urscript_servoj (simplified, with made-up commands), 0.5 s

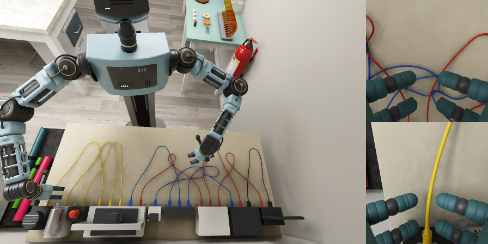R joints 47 64 -65 72 77 -71 -72, 471 -467 21, -1 1 -100, 21 98 0, 18, tips 19 -17 109, 19 17 109, -19 17 109, -19 -17 109. L joints 65 62 -81 105 75 -81 -39, 451 277 101, 0 0 -100, -13 99 0, 22, tips 19 19 109, 19 -19 109, -19 -19 109, -19 19 109. Torso joints 797. Base. Camera 643 25 984, -42 21 -88, 21 97 13
right: servoj([0.8175, 1.1179, -1.1264, 1.2615, 1.3513, -1.2463, -1.2499])
right: rq_move(213)
right: set_thumb([0.019, -0.017, 0.109])
right: set_index([0.019, 0.017, 0.109])
right: set_middle([-0.019, 0.017, 0.109])
right: set_ring([-0.019, -0.017, 0.109])
left: servoj([1.1429, 1.0772, -1.4057, 1.8390, 1.3152, -1.4175, -0.6741])
left: rq_move(204)
left: set_thumb([0.019, 0.019, 0.109])
left: set_index([0.019, -0.019, 0.109])
left: set_middle([-0.019, -0.019, 0.109])
left: set_ring([-0.019, 0.019, 0.109])
set_torso([0.797])
set_base([0.000, 0.000, 0.0000])

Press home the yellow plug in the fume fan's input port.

right: servoj([0.8174, 1.1182, -1.1266, 1.2629, 1.3507, -1.2463, -1.2486])
right: rq_move(254)
right: set_thumb([0.019, -0.008, 0.109])
right: set_index([0.019, 0.008, 0.109])
right: set_middle([-0.019, 0.008, 0.109])
right: set_ring([-0.019, -0.008, 0.109])
left: rq_move(205)
left: set_ring([-0.019, 0.018, 0.109])
set_base([0.000, 0.000, 0.0002])
